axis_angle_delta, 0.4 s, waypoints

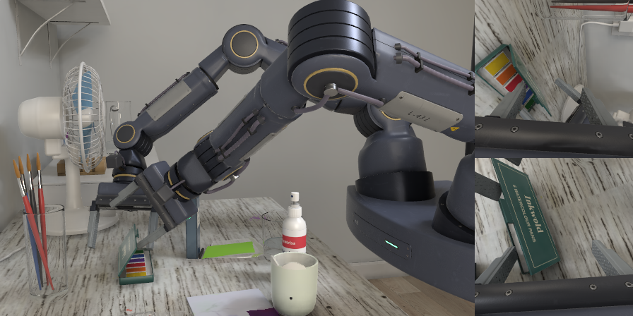R 636 -183 33, 14 48 -87, 96 -27 1, 108. L 614 -100 99, 67 -44 -60, 50 -33 80, 79. Camera 601 796 357, -20 -97 -16, -98 20 0

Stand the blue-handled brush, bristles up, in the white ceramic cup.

right position: 0.1 -0.2 -0.6; rotation: 0.08 0.34 -0.94 1.6
left position: 0.7 0.0 0.3
